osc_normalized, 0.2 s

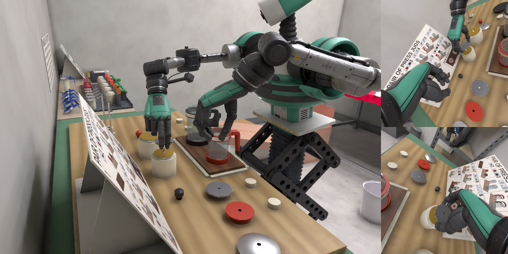R 565 103 131, -1 -1 -100, 27 96 -1, 52, tips 16 14 125, 21 80 126, 4 81 126, -10 40 66, -21 39 60. L 513 322 225, 0 0 -100, -76 65 0, 12, tips 15 -33 124, 24 -60 125, 6 -61 125, -10 -41 66, -22 -39 59. Base. Camera 799 831 466, -38 -85 -36, -92 40 1

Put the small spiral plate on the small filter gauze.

[0.006, 0.009, -0.005, 0.002, 0.000, 0.013, 0.23, 0.000, 0.000, 0.000, 0.000, 0.000, 0.000, 0.000, 0.000, 0.000, 0.000, 0.000, 0.000, 0.000, 0.000, 0.000, 0.000, 0.000, 0.000, 0.000, 0.000, 0.000, 0.73, 0.000, 0.000, 0.000, 0.000, 0.000, 0.000, 0.000, 0.000, 0.000, 0.000, 0.000, 0.000, 0.000, 0.000, 0.000, 0.000, 0.000, 0.000]
